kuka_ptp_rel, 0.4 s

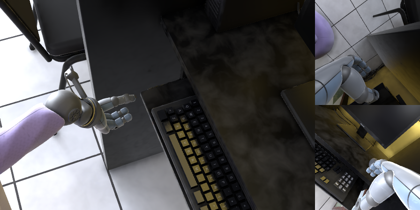R joints 41 8 -51 100 3 -93 52, 508 -32 186, 0 0 -100, 100 0 0, 83, tips 17 -11 104, 26 92 107, 7 92 107. L joints 0 1 25 87 19 -46 155, 450 432 -9, 96 13 -26, 25 3 97, 48, tips 17 -8 106, 26 -71 107, 7 -71 107. Torso joints 331. Camera 300 -83 918, 20 46 -86, 93 -36 3

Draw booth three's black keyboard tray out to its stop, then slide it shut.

R: PTP_REL {A1 0.01, A2 -0.01, A3 0.01, A4 -0.06, A5 0.02, A6 0.04, A7 -0.01}
L: PTP_REL {A1 1.80, A2 -0.43, A3 0.14, A4 -1.27, A5 -1.51, A6 -0.13, A7 0.62}
L: GRIP(40.6)
L: SET_thumb({thumb_x -0.2, thumb_y -5.3, thumb_z 0.0})
L: SET_index({index_x 0.0, index_y 5.2, index_z 0.0})
L: SET_middle({middle_x 0.0, middle_y 5.2, middle_z 0.0})
